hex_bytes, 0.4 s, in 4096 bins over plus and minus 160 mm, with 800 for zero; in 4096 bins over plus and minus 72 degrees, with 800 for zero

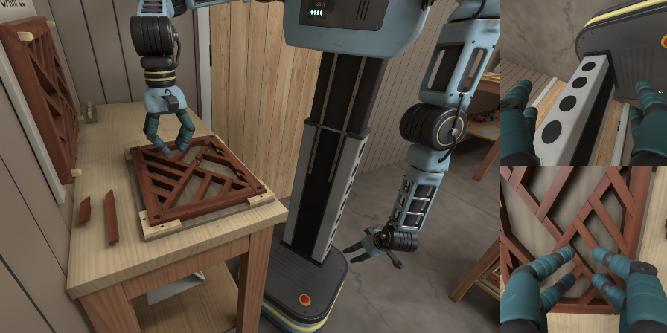R -163 264 506, 7 100 -5, -87 4 -49, 18, tips 19 -17 131, 19 17 131, -19 18 131, -19 -18 131. L 440 658 587, 5 80 60, -80 39 -45, 112, tips 19 66 131, 19 -66 131, -19 -66 131, -19 66 131. Base. Camera 1220, 3 52 85, 100 -6 0

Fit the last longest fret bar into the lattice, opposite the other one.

82791B8897A37C88BBD47800800800800800800800800800800800800800800800800800800000800800800800800800800800800800800800800800800
